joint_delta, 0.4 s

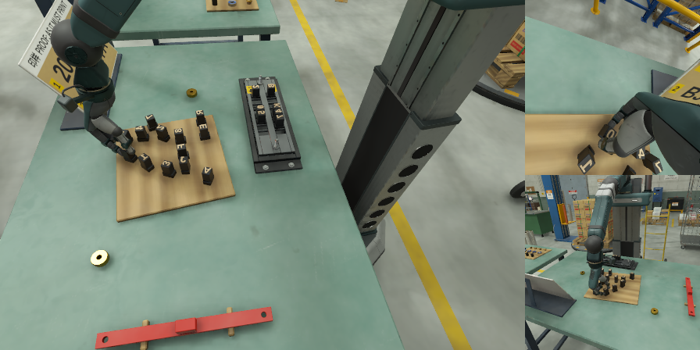R joints -1 94 38 44 39, 681 49 43, -42 37 -83, 67 -49 -56, 11, tips 15 29 125, 15 67 126, 6 43 74. Torso joints 930. Base. Camera 508 550 555, -18 -57 -80, -97 25 4

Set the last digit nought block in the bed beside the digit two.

R500500501500500489t501513496i502487496m500500497 B500500500
